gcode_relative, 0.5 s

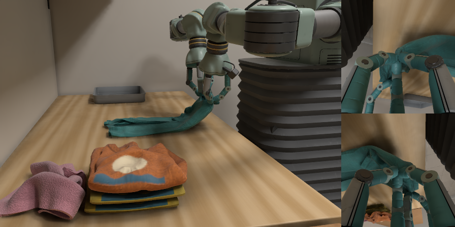R 372 -51 97, -2 26 -97, -70 68 20, 0, tips 0 -7 143, 4 4 143, -6 2 143. L 366 50 96, -2 -25 -97, 71 68 -20, 1, tips 0 9 144, 7 -6 143, -5 -6 143. Base. Camera 667 963 289, -18 -95 -24, -98 19 0

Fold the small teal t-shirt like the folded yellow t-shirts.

T1 G91 G1 X44.2 Y-0.5 Z27.9 A0.2 B1.4 C0.0 S19.5
T2 G91 G1 X44.5 Y1.2 Z27.1 A0.0 B1.4 C-0.3 S17.1
